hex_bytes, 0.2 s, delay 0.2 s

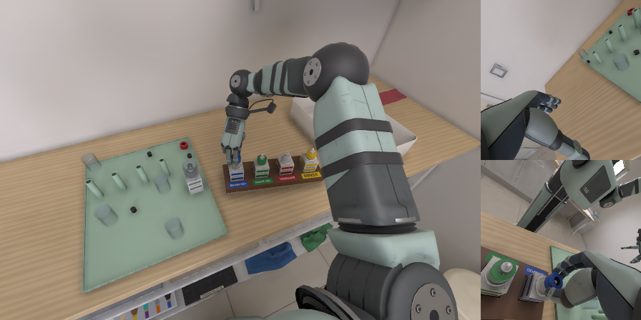R -12 479 434, 0 100 -1, -32 -1 -95, 21, tips 13 21 104, 20 55 106, 5 55 106, -9 36 47. L -493 394 82, 0 100 0, 54 0 -84, 81, tips 13 10 103, 18 -89 104, 3 -89 105, -11 -90 102. Base. Head -33 48. Camera 598, 0 75 66, 100 0 0

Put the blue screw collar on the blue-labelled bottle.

8067FB80C800800800EB5800800800800800800800800800800800800800800800800800800000800800800800800800800800800800800800800800800800800
